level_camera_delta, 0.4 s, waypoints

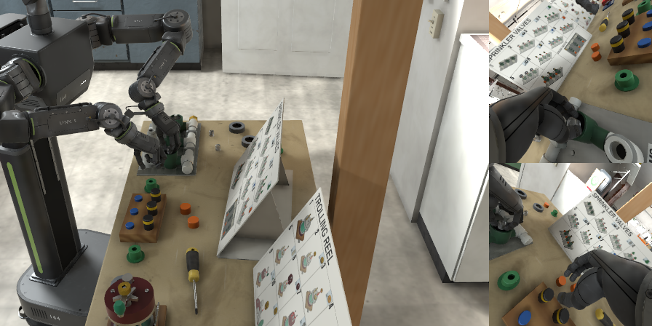R -260 842 1221, 0 100 0, 98 0 21, 27, tips 12 20 105, 20 59 105, 6 59 105, -9 34 56, -18 33 50. L -239 924 1431, 0 100 0, -85 0 53, 13, tips 12 -26 105, 20 -50 105, 4 -53 105, -8 -36 47, -18 -35 43. Base. Camera 995, 0 56 83, 100 -1 0

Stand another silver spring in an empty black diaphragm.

R500500500500500500501t500500500i500501500r500500500l500500500 L502483500500504500519t500510500i500488501m500490500r500502505l501503503 B500500500
